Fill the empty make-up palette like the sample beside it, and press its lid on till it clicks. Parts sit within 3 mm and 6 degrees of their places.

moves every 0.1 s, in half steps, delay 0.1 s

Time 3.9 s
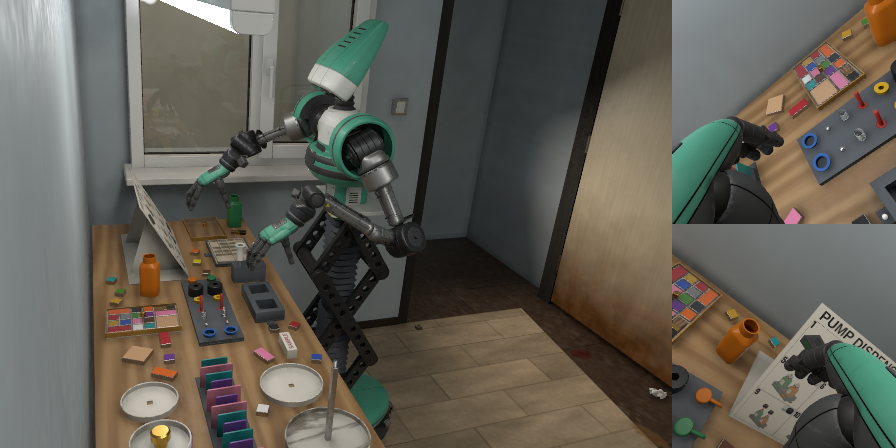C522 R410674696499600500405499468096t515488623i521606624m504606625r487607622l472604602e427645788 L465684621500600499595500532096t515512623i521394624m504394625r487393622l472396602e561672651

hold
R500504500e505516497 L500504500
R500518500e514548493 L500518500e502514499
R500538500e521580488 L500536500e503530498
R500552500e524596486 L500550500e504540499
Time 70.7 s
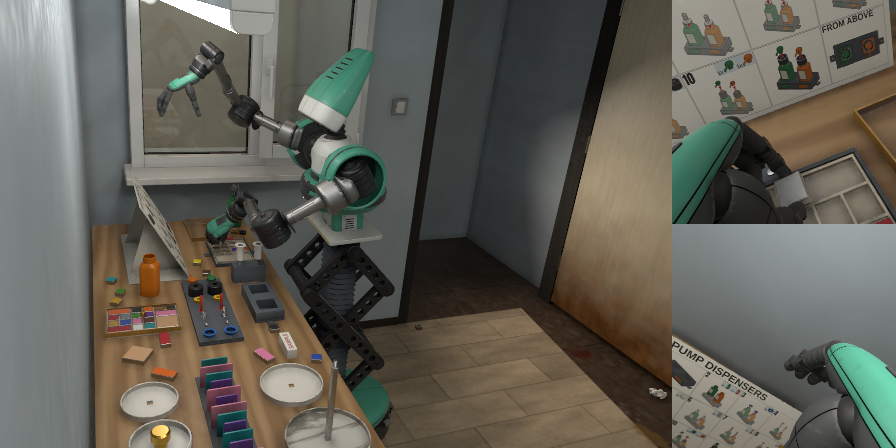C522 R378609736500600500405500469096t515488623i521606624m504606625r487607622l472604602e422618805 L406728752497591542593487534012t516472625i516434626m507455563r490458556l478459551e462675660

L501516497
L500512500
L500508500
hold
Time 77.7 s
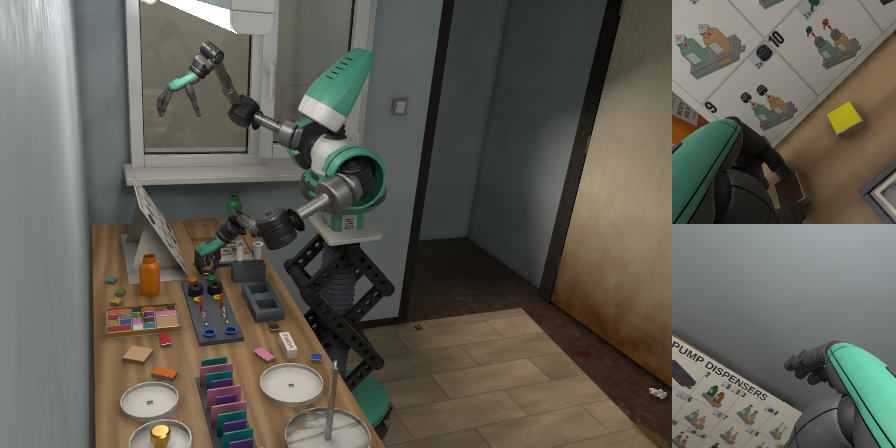C522 R378609736500600500405500469096t515488623i521606624m504606625r487607622l472604602e422618805 L405736706499600500598500518012t515473624i516434625m507456569r490460562l479460556e467665636

L502466511499506498500m500500497r500499497l500500498
L506458523498522497500e489472498
L509460535497540495500m500500497r500499497l500499498e486466497
L512468550496554493500e483466504
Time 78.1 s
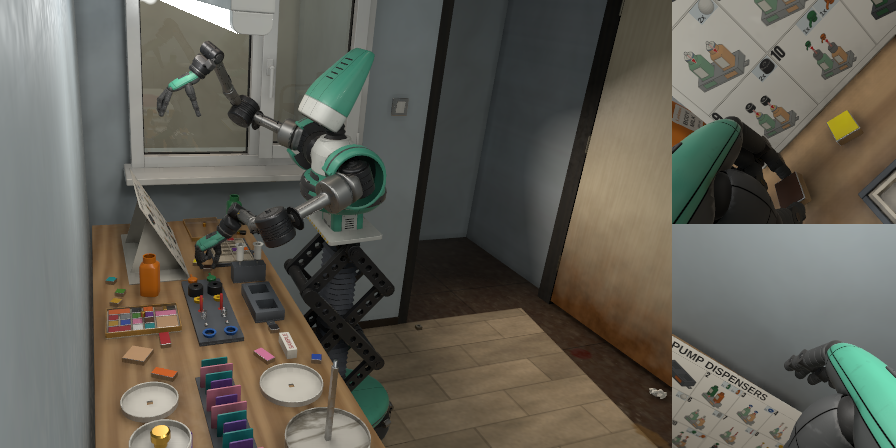C522 R378609736500600500405500469096t515488623i521606624m504606625r487607622l472604602e422618805 L406729709501600499600499508012t515473624i516434625m507456566r490459559l479460553e465660635

L516476564494562494500e480470513
L518482570494566494500m500499498r500499499l500499499
L519490571494568494500
L519496571492568496500
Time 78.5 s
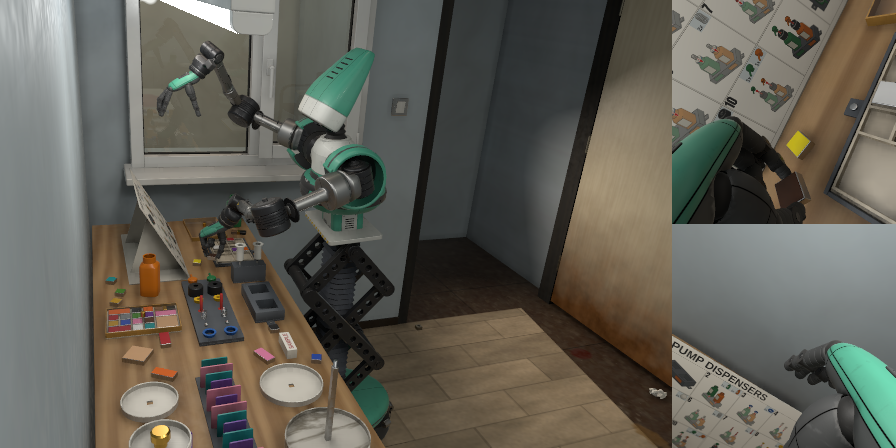C522 R378609736500600500405500469096t515488623i521606624m504606625r487607622l472604602e422618805 L409725721503600494594495466012t515473624i516434625m507456563r490458557l478458551e461655639

L519498574491568497500r499499499
L517498573492568498500e472478548
L519500571492566498500e473478549
L518504563493560500500e477484549
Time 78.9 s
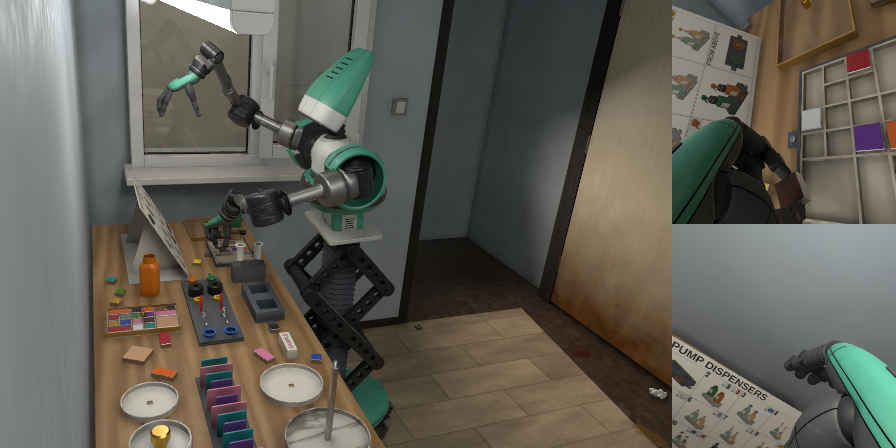C522 R378609736500600500405500469096t515488623i521606624m504606625r487607622l472604602e422618805 L413725736500599486568490428013t515473624i516434625m507455563r490458556l478458551e456651648

L518506555493552500500
L511504541496540501500
L508506530498528501500
L505508518498516501500
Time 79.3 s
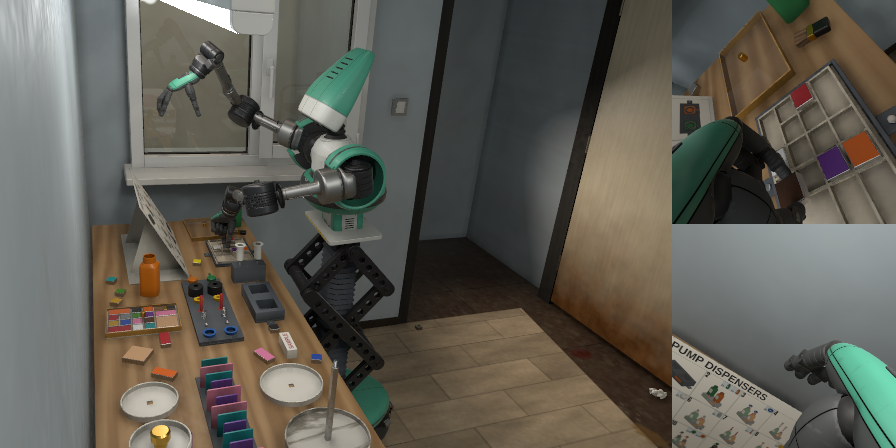C522 R378609736500600500405500469096t515488623i521606624m504606625r487607622l472604602e422618805 L415726746495598482541486410013t515473624i516434625m507455563r489458556l478458551e453650656

L505510511
L502508506500502500500
hold
hold
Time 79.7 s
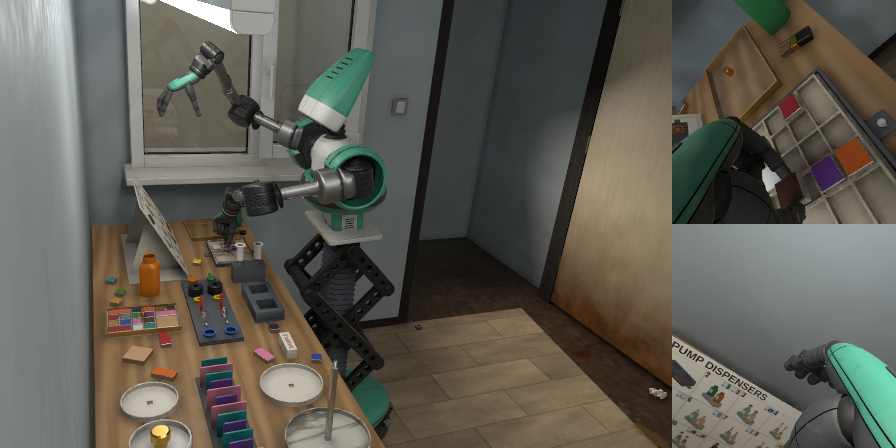C522 R378609736500600500405500469096t515488623i521606624m504606625r487607622l472604602e422618805 L416727748494598482537486408013t515473624i516434625m507455563r489458556l478458551e453651658

L502498499
hold
L500502500
L500512500500498500500
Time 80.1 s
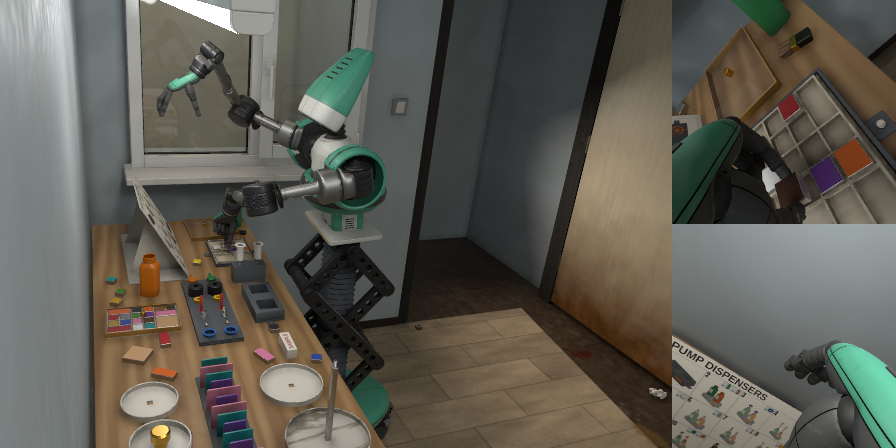C522 R378609736500600500405500469096t515488623i521606624m504606625r487607622l472604602e422618805 L416727748494598482537486408013t515473624i516434625m507455563r489458556l478458551e453651658

L500516500
L502516499
L500510500t502489497r500499500
L500506500
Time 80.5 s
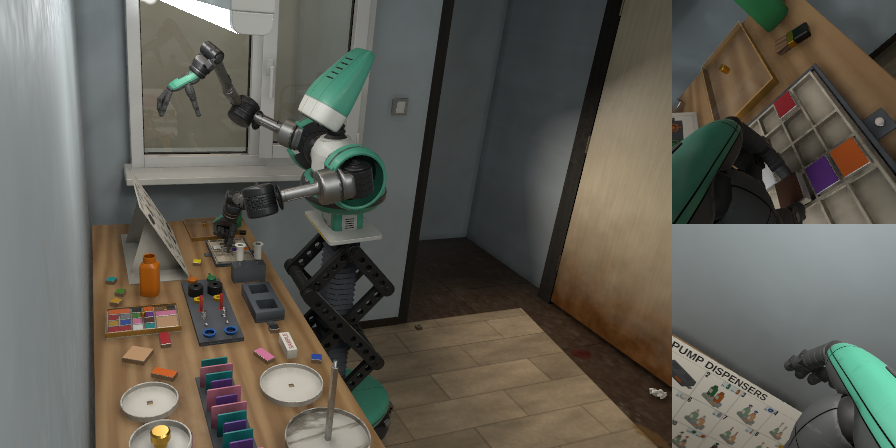C522 R378609736500600500405500469096t515488623i521606624m504606625r487607622l472604602e422618805 L416731748494598482537486408012t515473624i516434625m507455563r490457556l478458551e453653658

L501502502
L503500505
L504500507503500501500
L502500503507500503500
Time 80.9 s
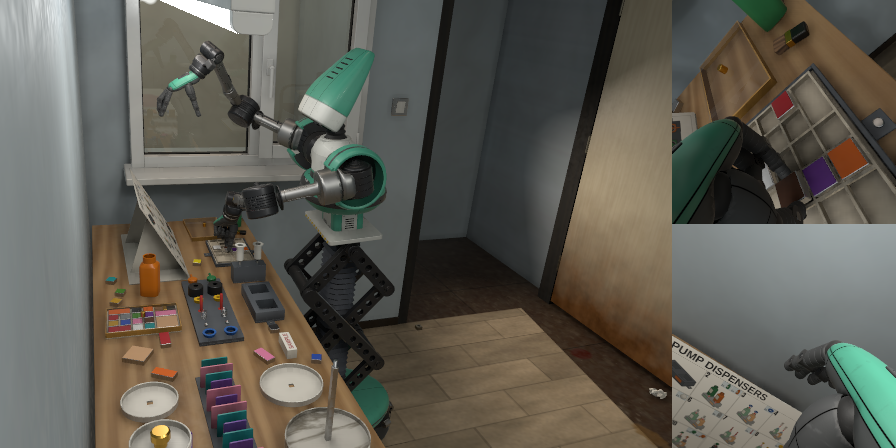C522 R378609736500600500405500469096t515488623i521606624m504606625r487607622l472604602e422618805 L417731749494598483537486408012t516472624i516434625m507455563r490457556l478458551e453654659

L501502497511500505500
L501502494515500504500
L501500494513500505500
L501500497
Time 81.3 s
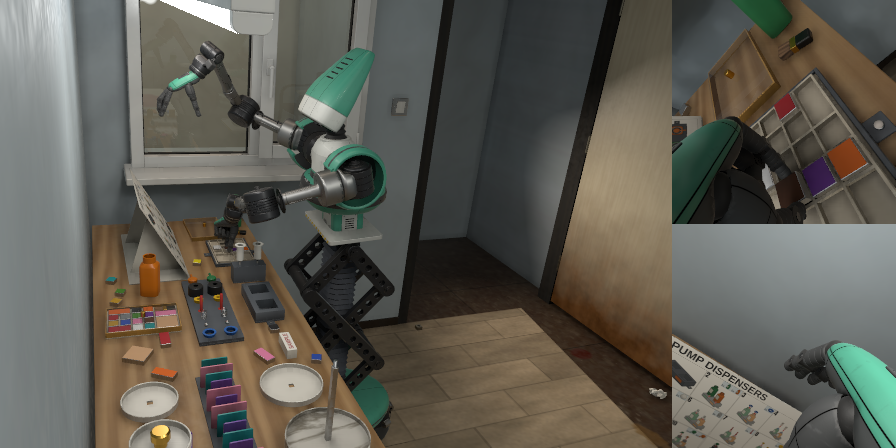C522 R378609736500600500405500469096t515488623i521606624m504606625r487607622l472604602e422618805 L417731748491599491538495408012t516473624i516434625m507455563r490457556l478458551e455656654

hold
hold
hold
Lt501492498i501508498
L500502500t500497500i500503500
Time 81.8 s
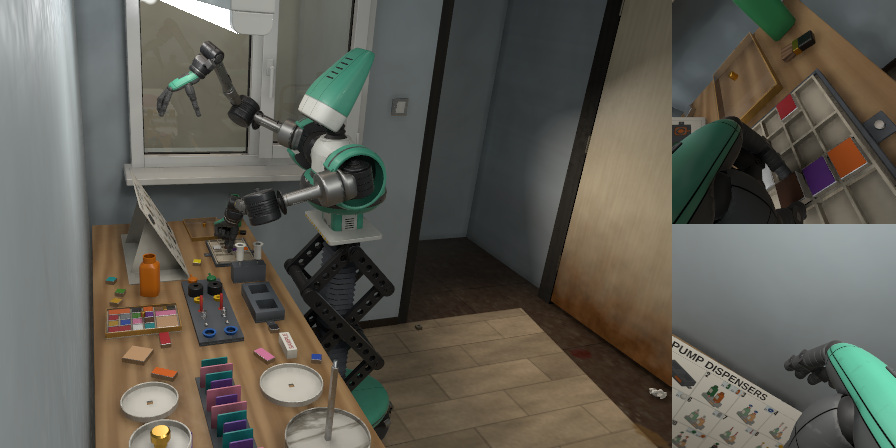C522 R378609736500600500405500469096t515488623i521606624m504606625r487607622l472604602e422618805 L417731748490599492538496407013t516473624i516434625m507455563r490457556l478458551e455656654

Lt500501500i500499500
Lt500501500i500499500
L500496500t500502500i500498500
L502492499t500502500i500498500
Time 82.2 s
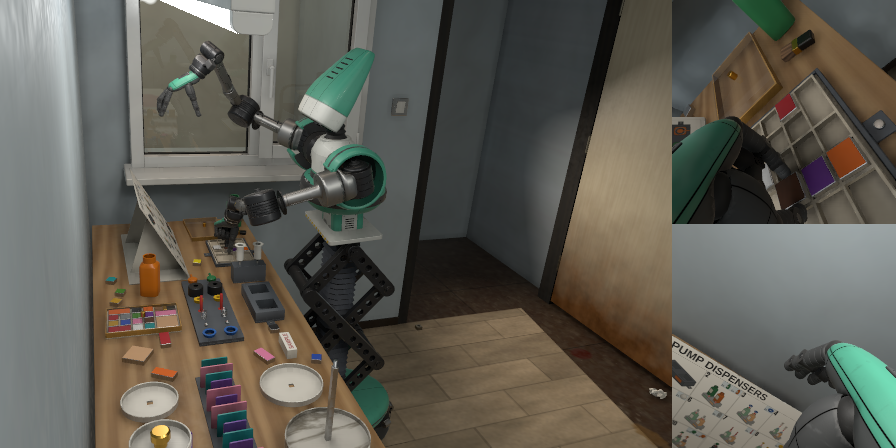C522 R378609736500600500405500469096t515488623i521606624m504606625r487607622l472604602e422618805 L417732748490599492538496407016t516475624i515432625m507455563r490457556l478458551e455656654

L499480496t500505500i500494500m500500502r500501501l500501501
L496466491t500509500i500490500m500501506r500500503l500500503e497474488
L487448470500494500500m500502507r500501504l500501504e500464471
L480440446499486503500t499506500m499501507r500501503l501502506e508460451
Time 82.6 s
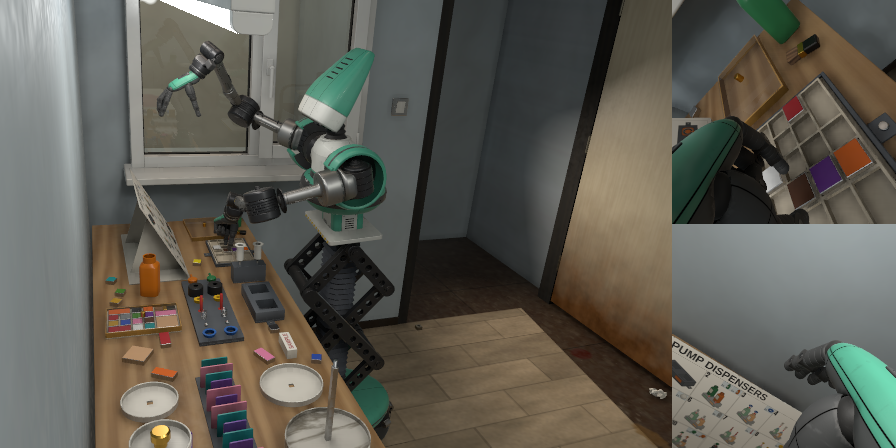C522 R378609736500600500405500469096t515488623i521606624m504606625r487607622l472604602e422618805 L416725746490599492539496408027t516482624i515423626m507456568r490457559l478458554e455652651

L470446416499480503500i500498500m499500506r500503504e520464433
L466456395498478504500r500502504l500500502e529468425
L463470380498476504500l500500502e539474421
L468482377498476504500r500500502e544480425
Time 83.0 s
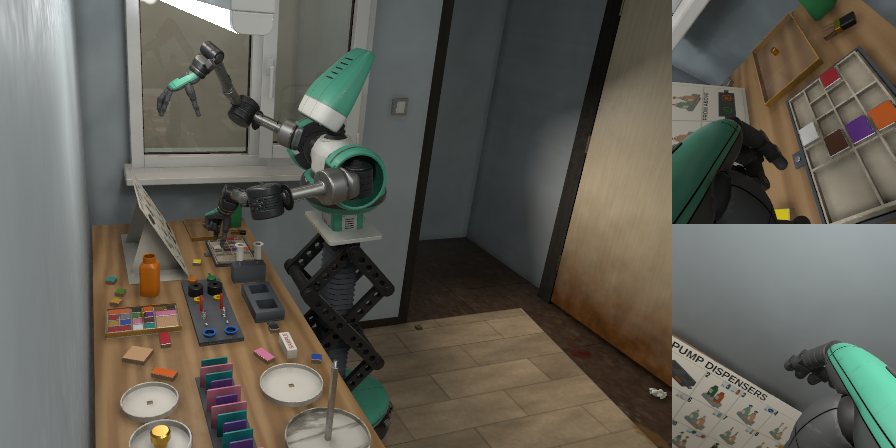C522 R378610736500600500405500469096t515488623i521606624m504606625r487607622l472604602e422618805 L409716727488599489552497415031t515485624i515422626m506456574r490460563l478460558e460646636

L471490375496476505500r500500502l501501502
L478494375496476505500r500500502
L486494372495476503500
L493494372495476503500
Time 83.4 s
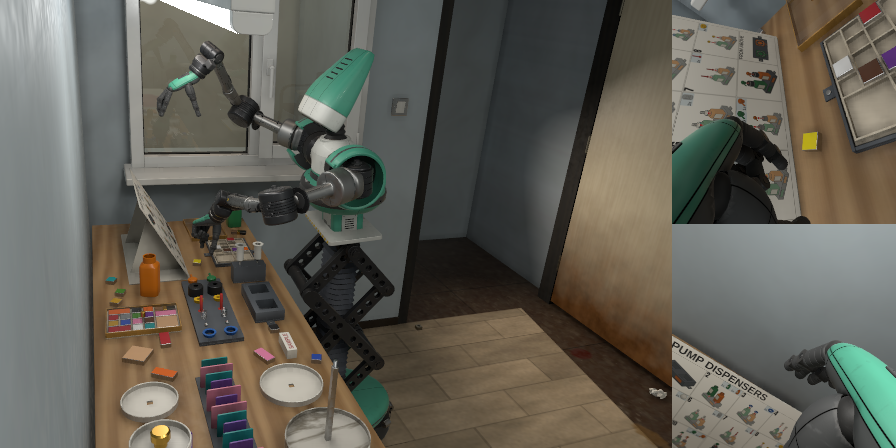C522 R378609736500600500405500469096t515488623i521606624m504606625r487607622l472604602e422618805 L404714701487598485566497425031t515485624i515422626m506456574r490460566l479461560e471643622

L503496372495476503500e569486442
L509496373496476505500e572486446
L516494373496476505500e577488450
L523496376497476502500e582494454
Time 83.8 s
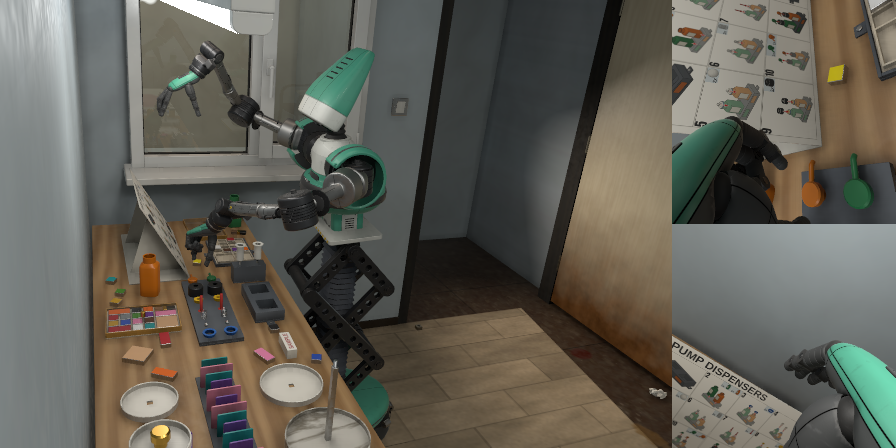C522 R378609736500600500405500469096t515488623i521606624m504606625r487607622l472604602e422618805 L405714675487597481577498437031t515485624i515422626m506456574r490460566l479461560e486641610

L523496388497478502500e576494463
L523496405497482502500e566492473
L519498427496486501500
L513496448497490499500
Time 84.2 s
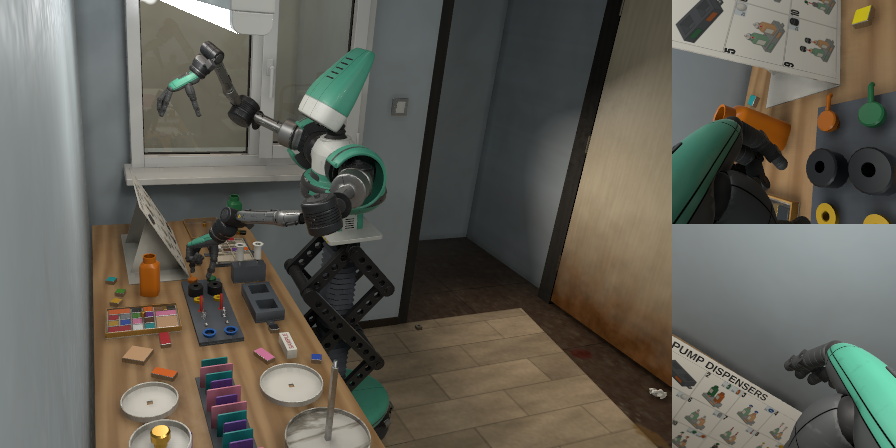C522 R378609736500600500405500469096t515488623i521606624m504606625r487607622l472604602e422618805 L410713655488597477585498447031t515485624i515422626m506456574r490460566l479461560e500640604

L509498467
L505498479498498501500
hold
L501500497500500500500
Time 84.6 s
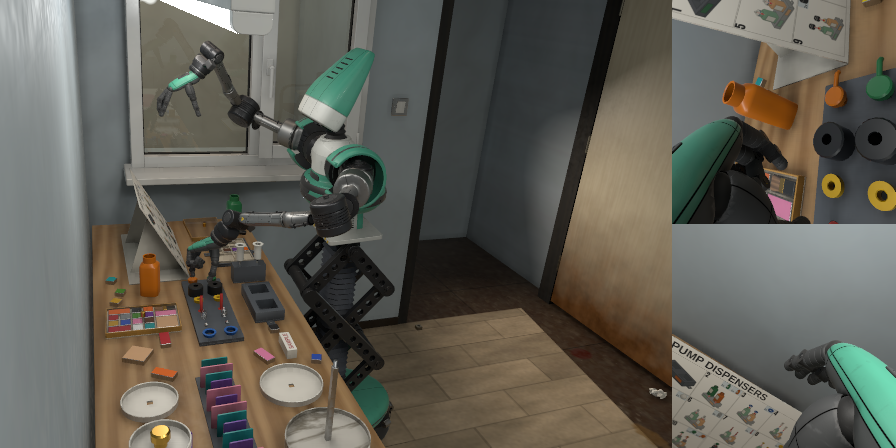C522 R378609736500600500405500469096t515488623i521606624m504606625r487607622l472604602e422618805 L411712650488596476586498450031t515485624i515421626m506456574r490460566l479461560e503639603

hold
hold
hold
B500505500
B500514500
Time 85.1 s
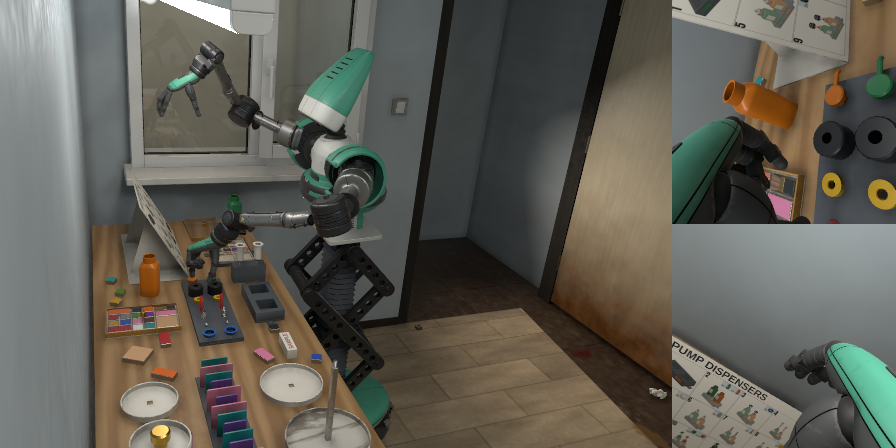C522 R378609736500600500405500469096t515488623i521606624m504606625r487607622l472604602e422618804 L411713650488596476586498449031t515485624i515421626m506456574r490460566l479461560e503639602

B501525500
B501534500
B502543500
B502550500
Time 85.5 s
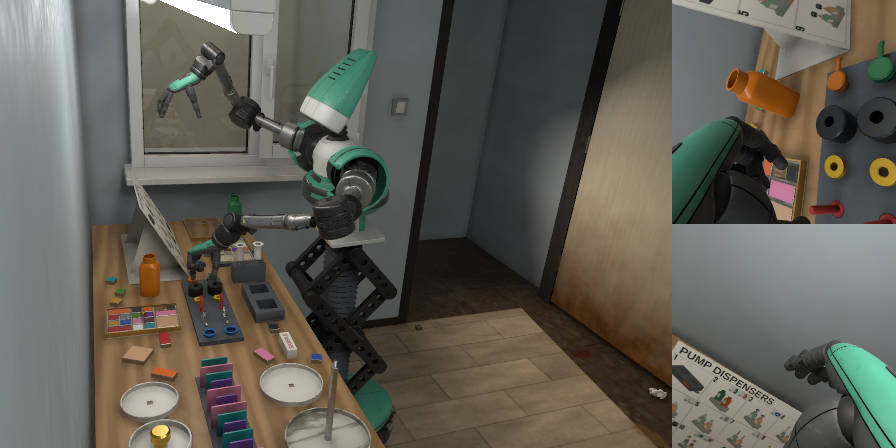C522 R381609727500600500405500469096t515488623i521606624m504606625r487607622l472604602e426618793 L414712640489596476586498449031t515485624i515421626m506456574r490460566l479461560e507639591

B502556500
B501560500
B502562500
B502563500
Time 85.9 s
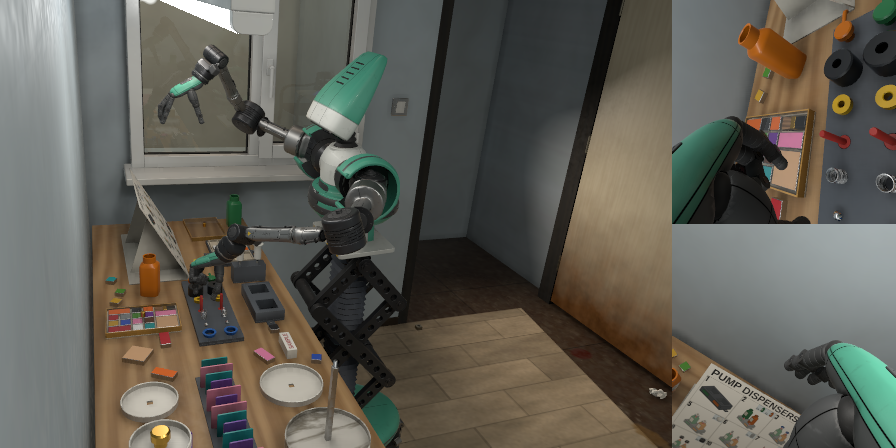C522 R387610705500600500405500469096t515488623i521606624m504606625r487607622l472604602e432618770 L420713619489596476586498449031t515485624i515421626m506456574r490460566l479461560e513639568

B502562500
B502559499
B502553499
B501546500
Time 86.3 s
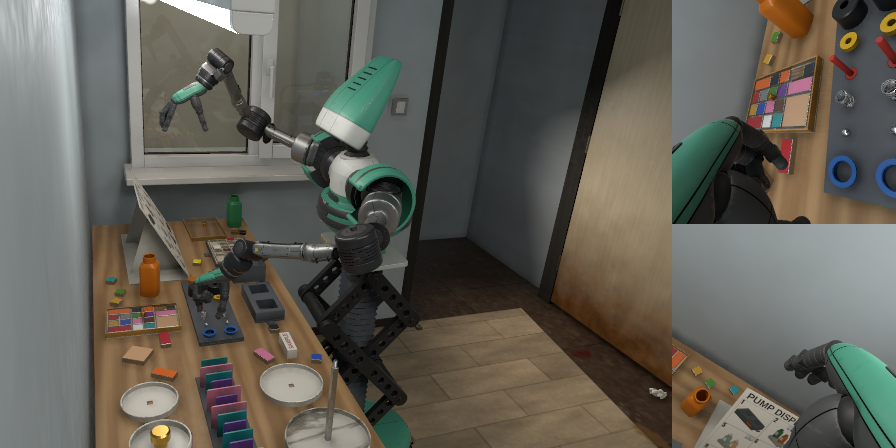C522 R394609681499600500405500469096t515488623i521606624m504606625r487607622l472604602e439618748 L427713595488596476586498449031t515485624i515421626m506456574r490460566l479461560e520639545

B501538500
B501529500
B501519500
B500509500
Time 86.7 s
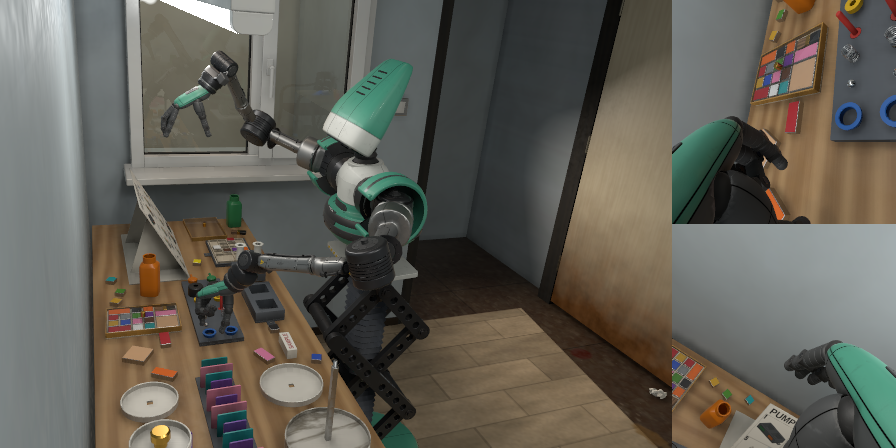C522 R399609667499600501405500469096t515488623i521606624m504606625r487607622l472604602e443618735 L431713581488596476586498449031t515485624i515422626m506456574r490460566l479461560e524639533

hold
hold
hold
hold
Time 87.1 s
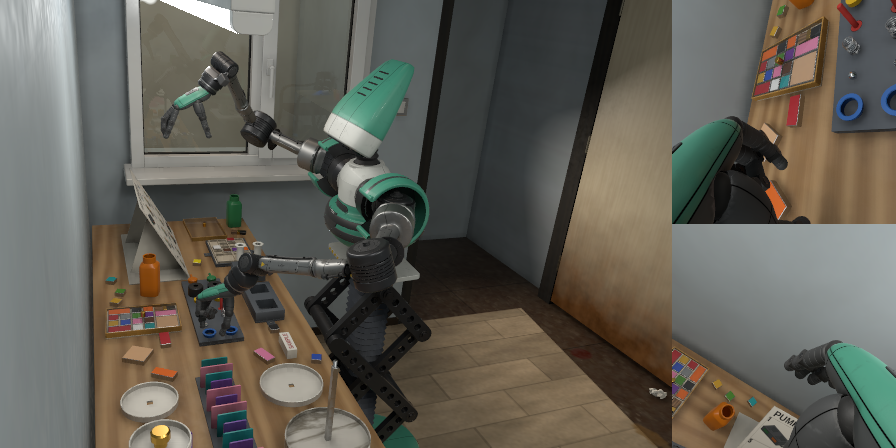C522 R399609667500600500405500469096t515488623i521606624m504606625r487607622l472604602e443618735 L431712581488596476586498449031t515485624i515421626m506456574r490460566l479461560e524639533

hold
hold
hold
hold
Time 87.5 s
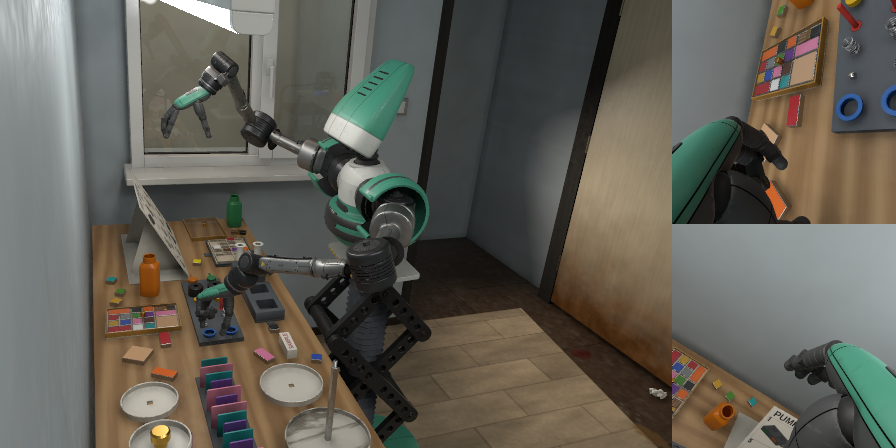C522 R399609666500600500405500469096t515488623i521606624m504606625r487607622l472604602e443618735 L431713580488596476586498449031t515485624i515421626m506456574r490460566l479461560e524639533

L500498486
L500498464
L499500433498492501500
L499500412497486502500
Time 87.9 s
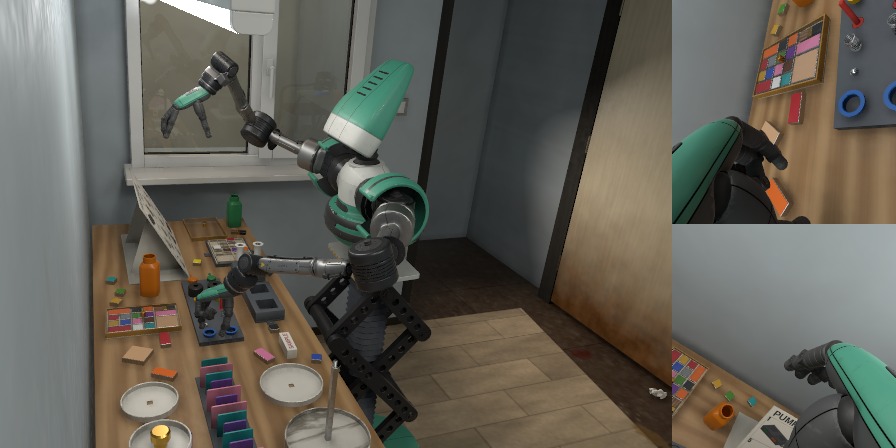C522 R399609667500600500405500469096t515488623i521606624m504606625r487607622l472604602e443618735 L431712576488596476586498449031t515485624i515421626m506456574r490460566l479461560e527639532

L500500392497480502500
L499498380497476502500
L498500371495474503500
L497500370495476503500e522494497
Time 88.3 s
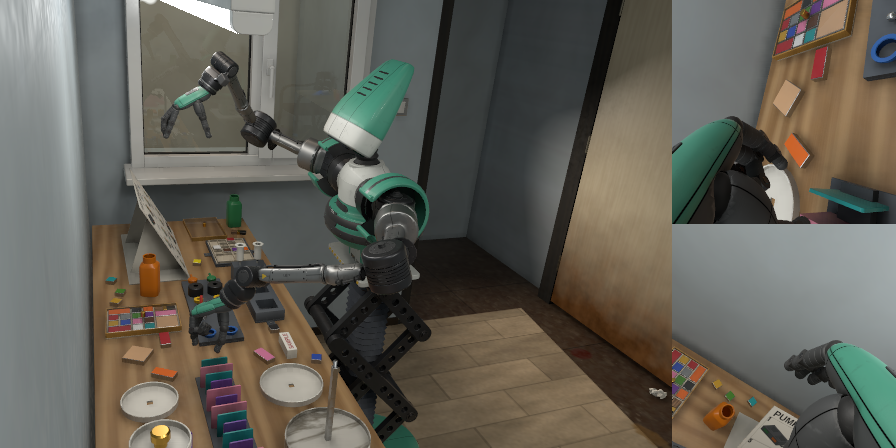C522 R399609667500600500405500469096t515488623i521606624m504606625r487607622l472604602e443618735 L431712554491596472593498463031t515485624i515421626m506456574r490460566l479461560e534639531

L498500369494476502500e513492498
L497498370494474502500
L498500371492474503500
L498500371492476503500
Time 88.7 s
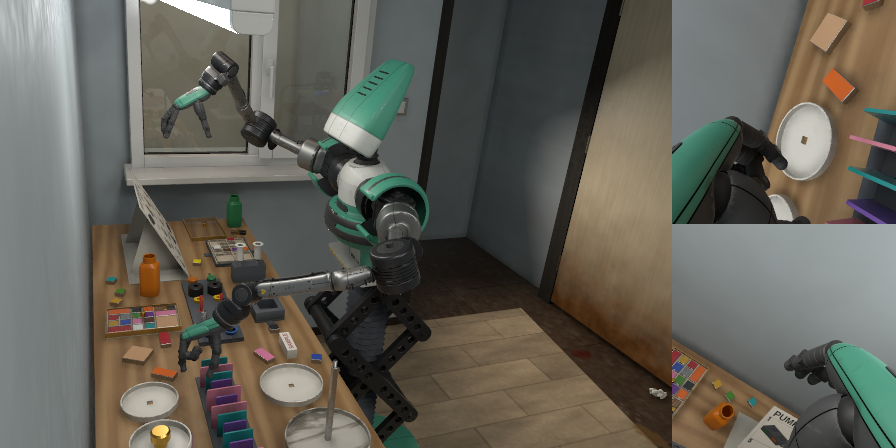C522 R399609666500600500405500469096t515488623i521606624m504606625r487607622l472604602e443618735 L430712527494595468598499479031t515485624i515421626m506456574r490460566l479461560e536638531

L498504371494476502500
L498510371494476502500
L496520372494474502500e463508506
L497530377493476500500e451514509
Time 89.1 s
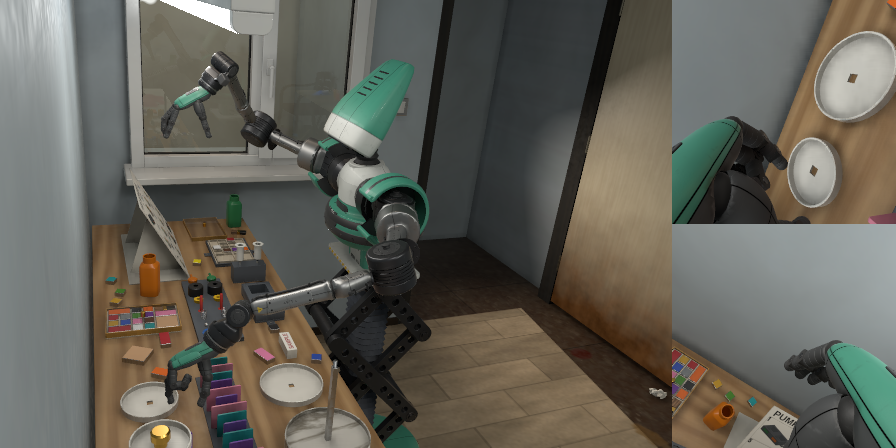C522 R399609666499600500405500469096t515488623i521606624m504606625r487607622l472604602e443618735 L430714501499593464600499496031t515485624i515421626m506456574r490460566l479461560e531640531

L496544397493478500500e444520514
L498554422494480502500
L496554452494486502500
L498548475496490501500
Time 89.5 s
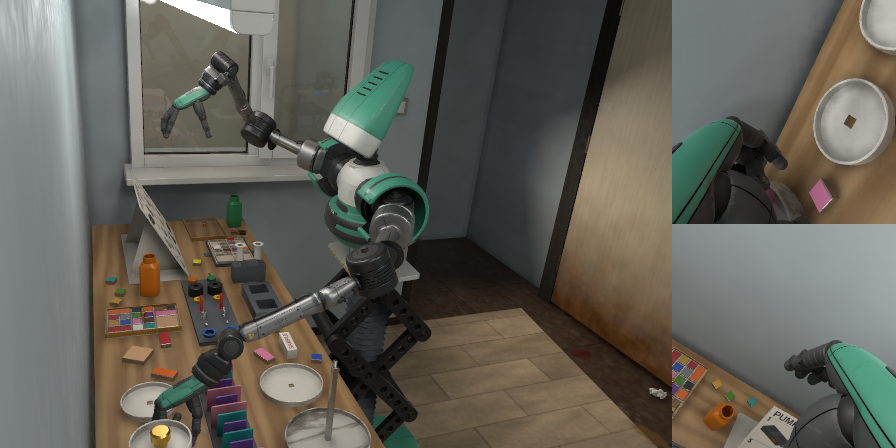C522 R399609666499600500405500469096t515488623i521606624m504606625r487607622l472604602e443618735 L430723482505592461599500511031t515485624i515421626m506456574r490460566l479461560e521645534

L497534492
L499522498
hold
hold
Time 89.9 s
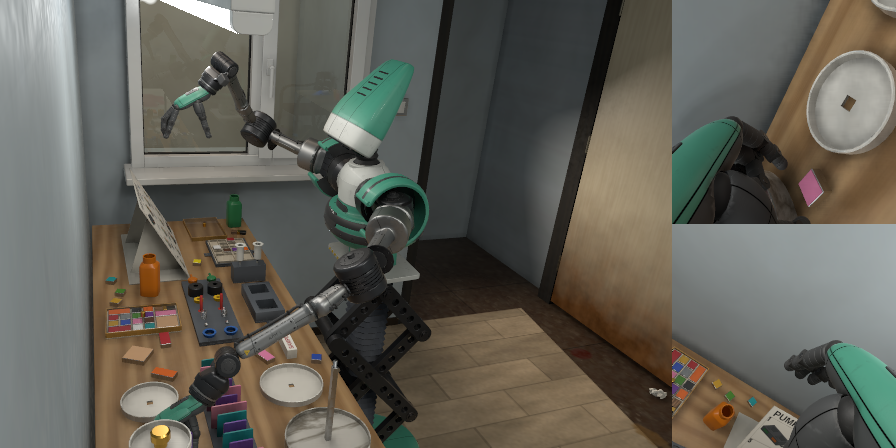C522 R399609666500600500405500469096t515488623i521606624m504606625r487607622l472604602e443618735 L430729480506591460599500514031t515485624i515421626m506456574r490460566l479461560e518648536

hold
L499512503500496500500t500497500i500503500
L499524506498494501500t500495500i500505500
L498528508498494501500i500505500
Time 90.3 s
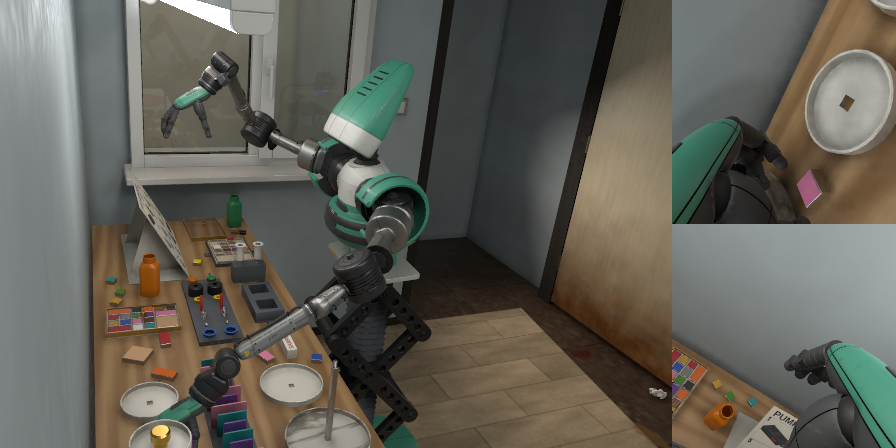C522 R399609667499600500405500469096t515488623i521606624m504606625r487607622l472604602e443618735 L430731480506591460599500516029t515484624i515423626m506456574r490460566l479461560e517649536

L499522506500496500500t500496500i500505500
L499514503t500496500i500505500
Li500505500
Lt500496500i500505500
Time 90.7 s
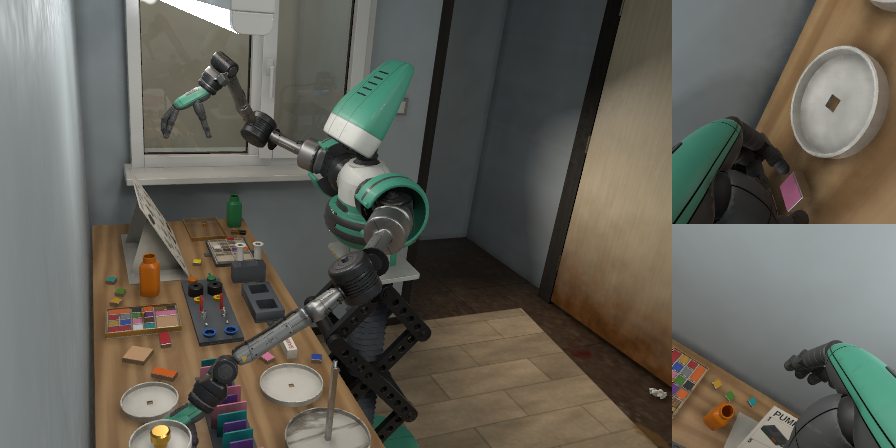C522 R399609666500600500405500469096t515488623i521606624m504606625r487607622l472604602e443618735 L429735481507591460598500518021t515479624i516429626m506456574r490460566l479461560e516650537

L500500500t500496500i500506500
Lt500496500i500506500
Lt500496500i500506500
Lt500499500i500502499
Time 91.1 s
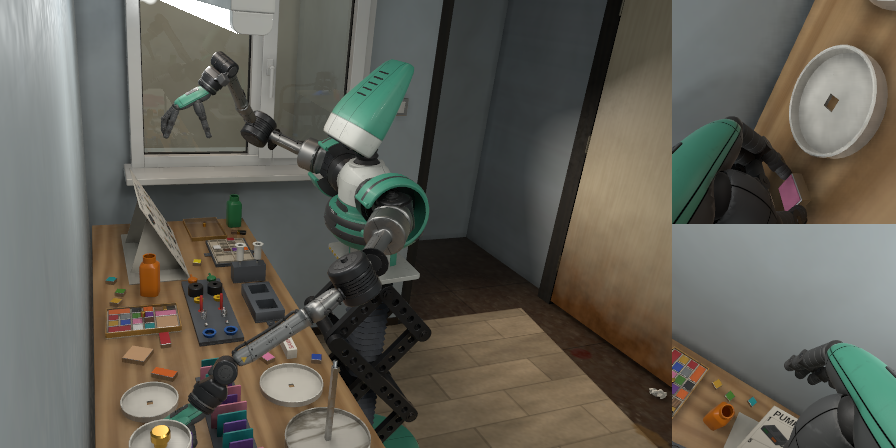C522 R399609666500600500405500469096t515488623i521606624m504606625r487607622l472604602e443618735 L429735481507591460598500518014t515475624i516434626m506456574r490460566l479461560e516650537

Lt500495499i500506498r500499499l500500499
Lt501491498i501510497m500500497r500500497l501500497
Lt501488497i501511497
Lm500500497r500500497
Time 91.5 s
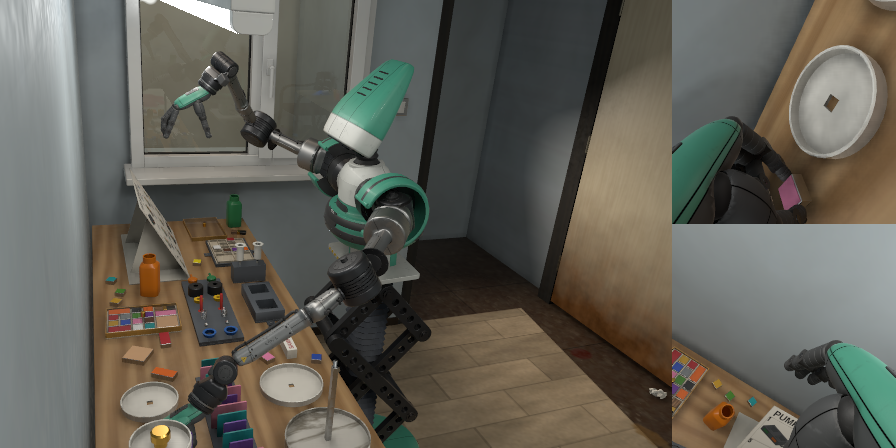C522 R399609666500600500405500469096t515488623i521606624m504606625r487607622l472604602e443618735 L429735481507591460598500518013t515475624i515436625m506456572r490460564l479461558e516651537

Lt501488497i502511497m500500497r500500497l501500497
Li502512497m500500497
L501490502m500500497r500500497
L502472503m500500497r500499497l500500498
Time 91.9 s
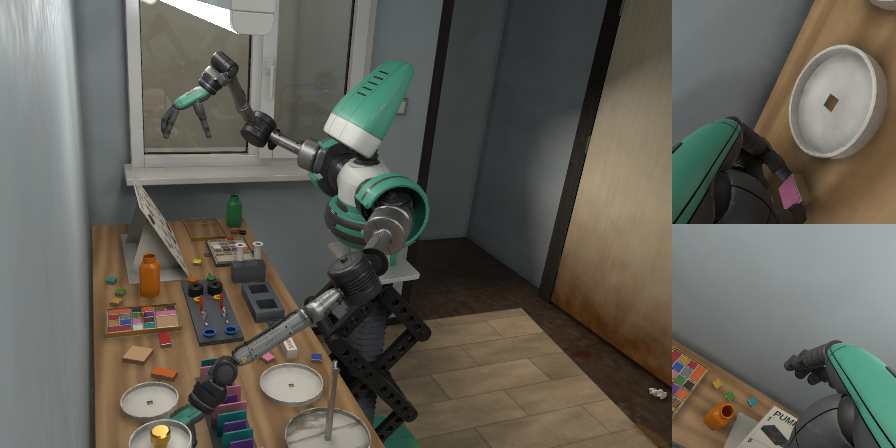C522 R399609666500600500405500469096t515488623i521606624m504606625r487607622l472604602e443618735 L429735481507591460598500518013t515474624i516436626m506456569r490460561l479461555e516650537

L504450514
L508430533502504499500m500500497r500499498l500500498
L514422560504508495500e558448478
L524424590506512494500m500500497r500499498l500499498
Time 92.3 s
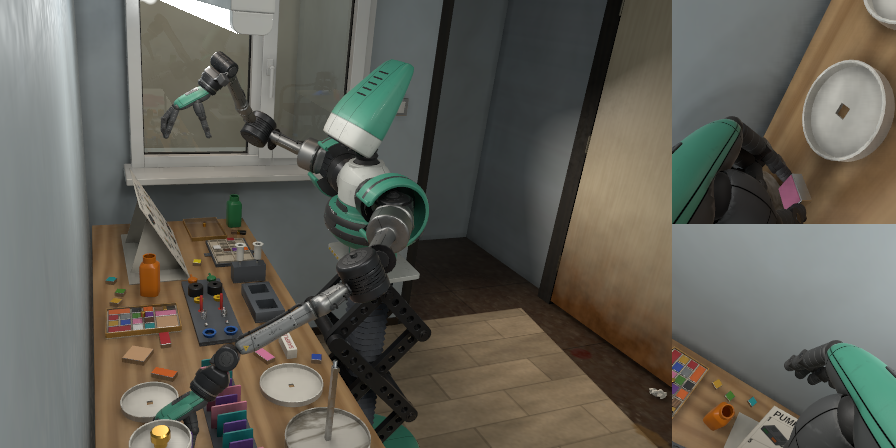C522 R399609666500600500405500469096t515488623i521606624m504606625r487607622l472604602e443618735 L430725485507592460599500516013t515474624i515436626m506456565r490459558l479461553e525643533

L530438612506512494500
L533454625504512492500
L532468630506512491500t500489497m500499499r499498499l500499499
L533478635506512491500
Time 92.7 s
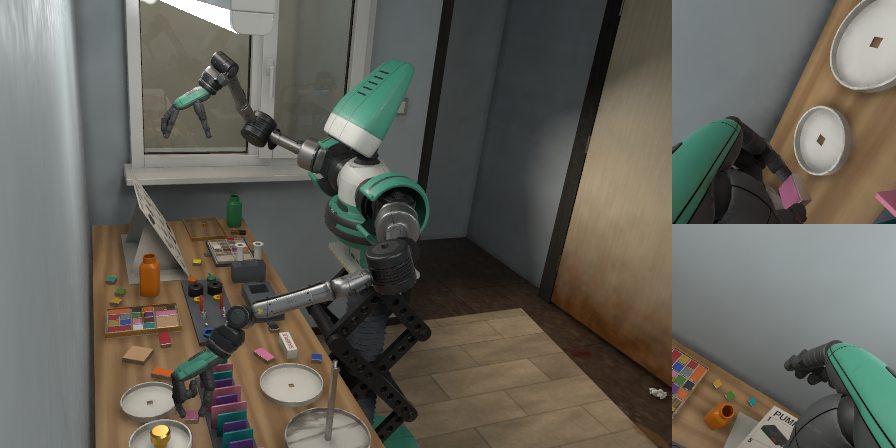C522 R399609667500600500405500469096t515488623i521606624m504606625r487607622l472604602e443618735 L436713507507592462600495508013t515474624i515436626m506456563r490459556l478460551e537638530

L533486635506512491500
L533490635506512491500
L535492635506512491500
L535494635504512492500e497496499
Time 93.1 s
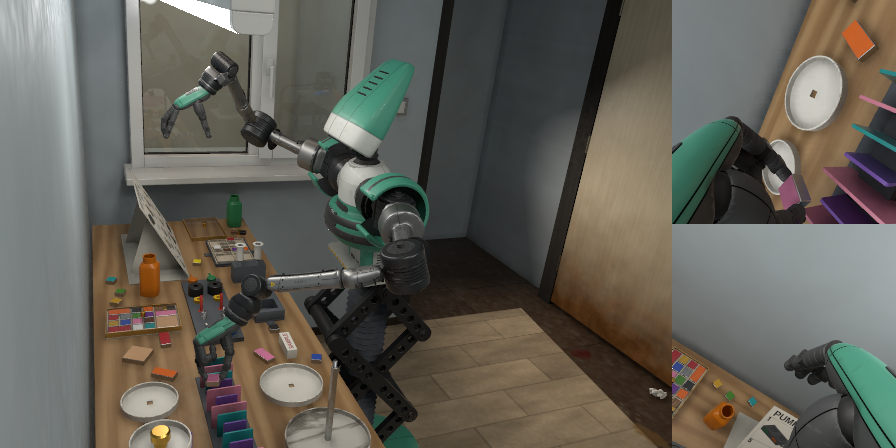C522 R399609667500600500405500469096t515488623i521606624m504606625r487607622l472604602e443618735 L443710533509593464600490500013t515474624i515436626m506455562r490457556l478459551e542638530

L533494627504512492500e486492500
L528494614504510492500
L523494591504508492500
L517496568504506495500
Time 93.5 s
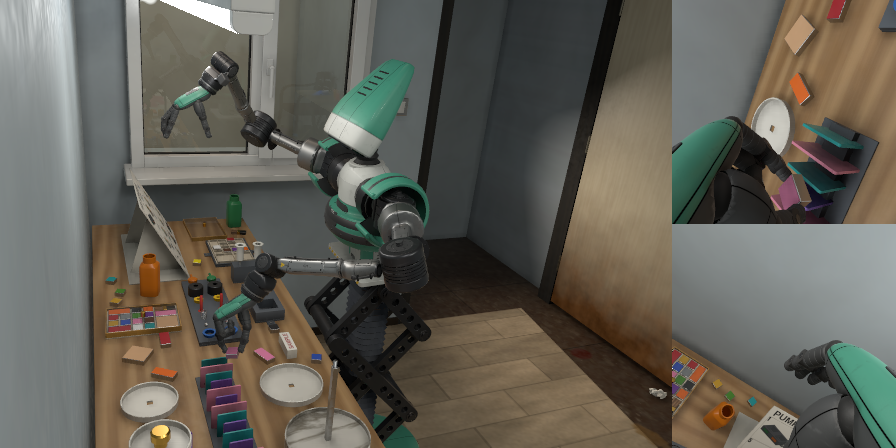C522 R399609667500600500405500469096t515488623i521606624m504606625r487607622l472604602e443617735 L449709558510593466599486492013t515474624i515436626m506455562r490457556l478459551e538637530

L512498547
L507498529502502499500
L504500517
hold
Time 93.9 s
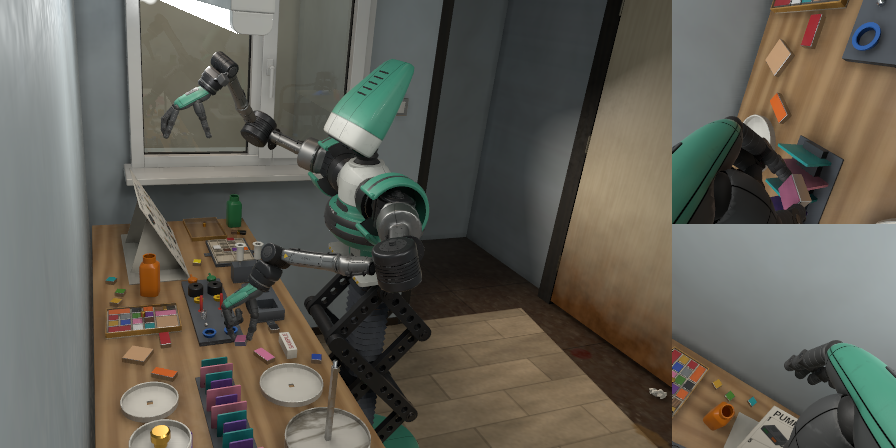C522 R399609666500600500405500469096t515488623i521606624m504606625r487607622l472604602e443617735 L451708566511594467598485490013t515474624i515436626m506455562r490457556l478459551e536637530

L501500502
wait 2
B500499497
B499494486
B498488471
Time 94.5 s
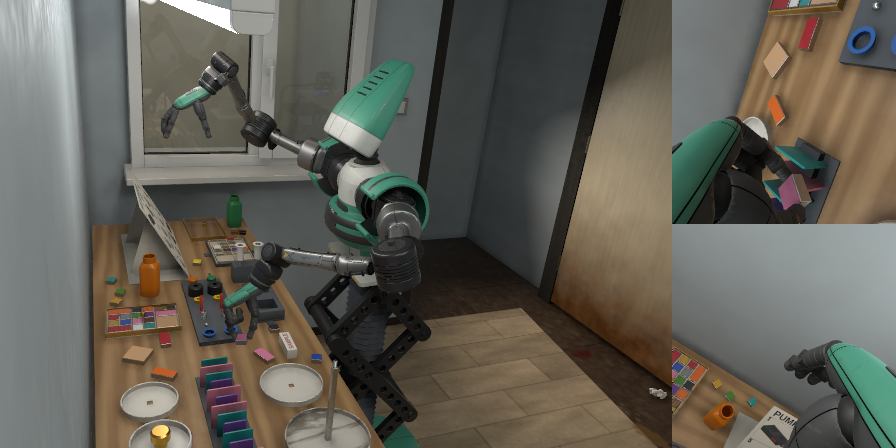C522 R399609667500600500405500469096t515488623i521606624m504606625r487607622l472604602e444617737 L451709567511594467598485489013t515474624i515436626m506455562r490457556l478459551e534637531

B496481455
B495476442
B493471432
B493468425
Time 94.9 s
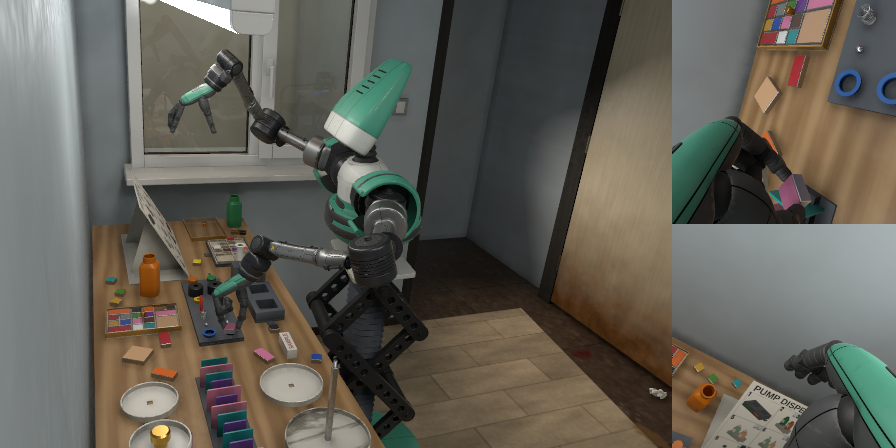C522 R400609692500600501402500482096t515488623i521606624m504606625r487607622l472604602e456617758 L439709587507594466596485476013t515474624i515436626m506455562r490457556l478459551e515637541

B492467421
Lt502489498l500499500 B492468421
B492469425
B494472433
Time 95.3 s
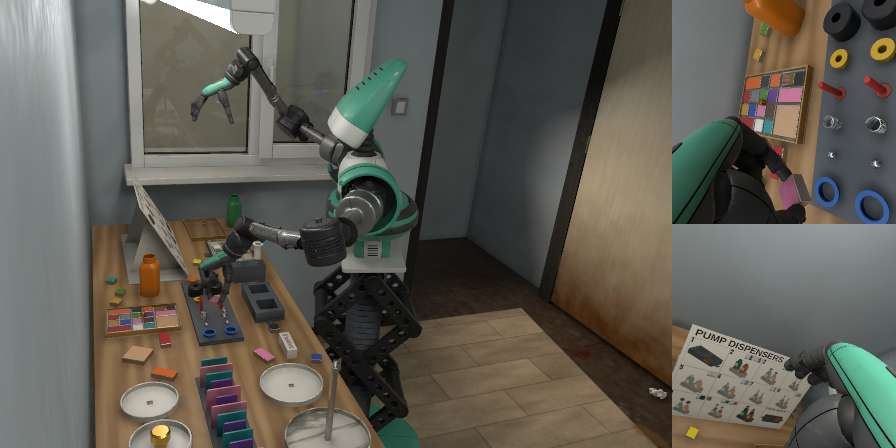C522 R410610734500600500400500504096t515488623i521606624m504606625r487607622l472604602e478618786 L425709622499594465589484456013t515474624i515436626m506455562r490457556l478458551e490637561

B495476443
B496482456
B498488471
B500495486
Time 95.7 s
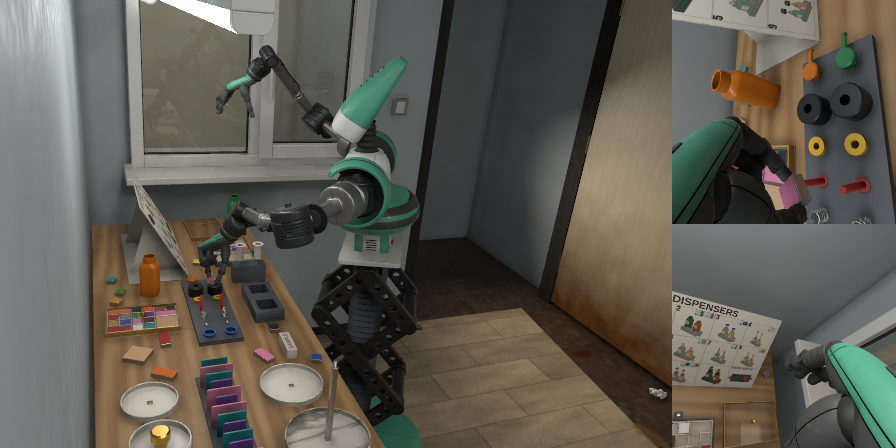C522 R422610761500600500402500518096t515488623i521606624m504606625r487607622l472604602e495618800 L420708648494594465581484444013t516474624i515436626m506455562r490457556l478458551e476637576

B502497489
B506496480
B512491463
B516487449
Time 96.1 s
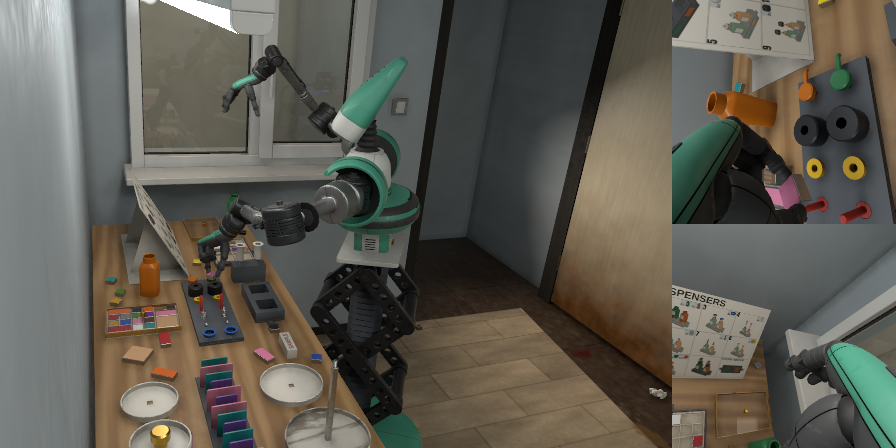C522 R425609766500600501403499523096t515488623i521606624m504606625r487607622l472604602e499617804 L418709654492594466578485440013t516474624i515436626m506455562r490457556l478458551e469637582

B520484437
B522482428
B524481422
B523480421
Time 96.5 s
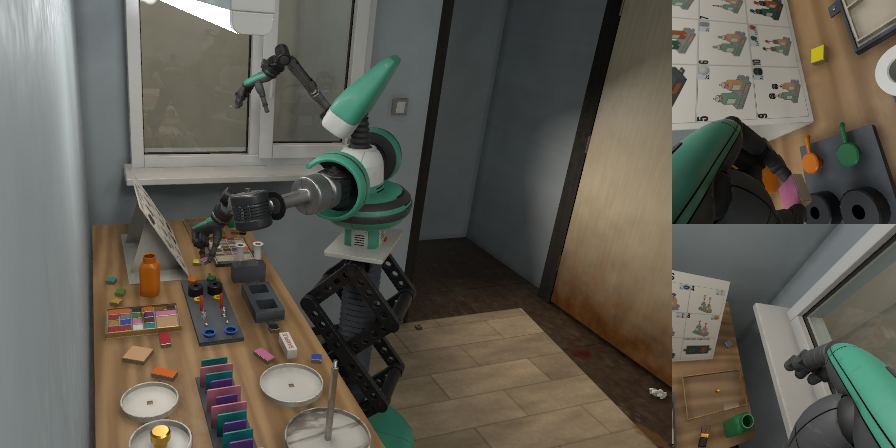C522 R434610795500600500408500540096t515488623i521606624m504606625r487607622l472604602e515617818 L407709685486594468566484427013t516474624i515436626m506455562r490457556l478458551e443637606

B523481424
B521482429
B519484437
B515487449
